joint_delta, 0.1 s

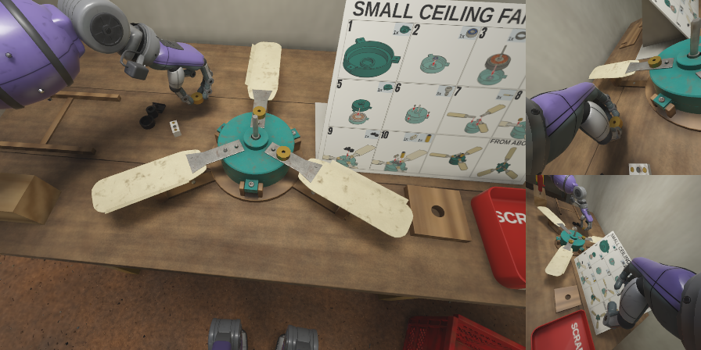R joints 96 104 -45 106 123 -80 -33, 364 -416 323, 0 -1 -100, 74 67 0, 16, tips 17 25 106, 17 69 108, 6 44 74, -10 40 66. L joints 90 55 -71 97 77 -51 -4, 559 192 68, 0 0 -100, -74 67 0, 18, tips 15 -31 123, 24 -64 125, 6 -65 124, -10 -42 56. Torso joints 407. Base. Head 6 61. Camera 159 6 469, 48 5 -88, 10 -100 0

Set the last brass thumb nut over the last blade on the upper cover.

R500500500500500500500501t500500500i500500500m500500500r500500500 L503523505613363452749485t502487496i499507498m499505498r500500500 B500500500 E500500
